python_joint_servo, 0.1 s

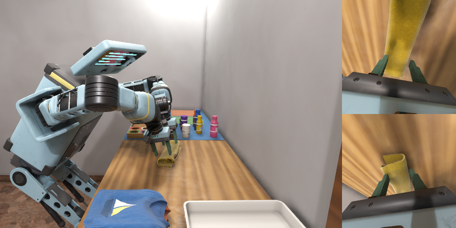R joints 148 35 -120 118 -91 51 -3, 500 -101 52, 23 25 -94, -97 12 -21, 55. L joints 137 19 -106 104 86 -77 -11, 517 49 51, 22 5 -97, -97 10 -22, 57. Torso joints 303. Base. Camera 610 -1082 455, -8 97 -22, 100 8 2
right.servo_j([2.575, 0.609, -2.096, 2.053, -1.597, 0.883, -0.053])
right.gripper.move(0.055)
left.servo_j([2.385, 0.330, -1.844, 1.807, 1.501, -1.351, -0.184])
left.gripper.move(0.057)
torso.move(0.303)
base.move(0.000, 0.000, 0.000)

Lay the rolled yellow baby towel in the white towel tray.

right.servo_j([2.557, 0.608, -2.105, 2.052, -1.628, 0.869, -0.041])
left.servo_j([2.370, 0.322, -1.853, 1.801, 1.485, -1.347, -0.180])
